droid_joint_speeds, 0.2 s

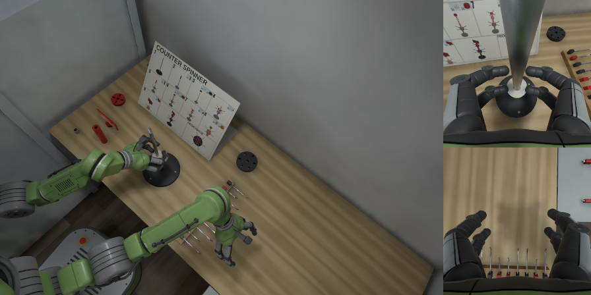R joints 30 -3 84 32 111 122 -75, 469 -552 966, -4 -50 -87, -100 9 0, 103, tips 18 -60 147, 18 59 147, -18 59 147, -18 -59 147. L joints -42 -1 53 70 134 90 -95, 582 -148 978, 73 -23 -65, -30 -95 -1, 23, tips 18 20 131, 18 -20 131, -18 -22 131, -18 22 131. Torso joints 670. Base. Camera 299 -499 1938, 40 17 -90, 54 -84 8

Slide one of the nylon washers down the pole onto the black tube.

[0.00, 0.00, 0.00, 0.00, 0.00, 0.00, 0.00, 0.18, 0.000, 0.000, 0.000, 0.000, 0.000, 0.000, 0.000, 0.000, 0.000, 0.000, 0.000, 0.000, 0.00, 0.00, 0.00, 0.00, 0.00, 0.00, 0.00, 0.81, 0.000, 0.000, 0.000, 0.000, 0.000, 0.000, 0.000, 0.000, 0.000, 0.000, 0.000, 0.000, 0.000, 0.000, 0.000, 0.00]
